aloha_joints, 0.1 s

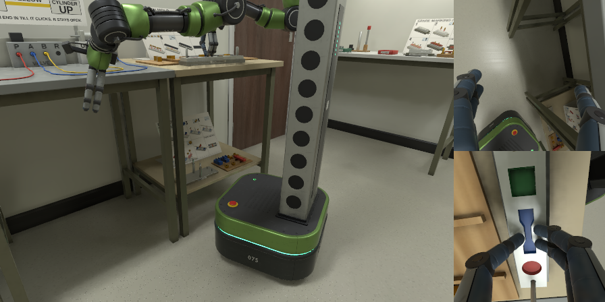R joints -40 -11 120 -35 -88 -122, 382 -51 902, 1 1 -100, -92 40 -1, 13, tips 0 -16 145, 12 14 146, -12 14 147. L joints 68 7 80 61 -91 65, 387 587 823, 44 6 -90, 72 -62 31, 126, tips 0 75 145, 12 -74 147, -12 -74 147. Torso joints 679. Base. Camera -309 1108 974, 42 -82 -39, -89 -46 1
[1.193, 0.130, 1.399, 1.060, -1.588, 1.143, 1.00, 0.000, 0.075, 0.145, 0.012, -0.074, 0.147, -0.012, -0.074, 0.147, -0.695, -0.186, 2.101, -0.611, -1.542, -2.130, 0.10, 0.000, -0.016, 0.145, 0.012, 0.014, 0.146, -0.012, 0.014, 0.147, 0.679, 0.000, 0.000, 0.000]

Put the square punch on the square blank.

[1.193, 0.130, 1.399, 1.060, -1.588, 1.143, 1.00, 0.000, 0.075, 0.145, 0.012, -0.074, 0.147, -0.012, -0.074, 0.147, -0.689, -0.176, 2.142, -0.612, -1.568, -2.162, 0.23, 0.000, -0.027, 0.145, 0.012, 0.025, 0.146, -0.012, 0.025, 0.147, 0.679, 0.000, 0.000, 0.000]
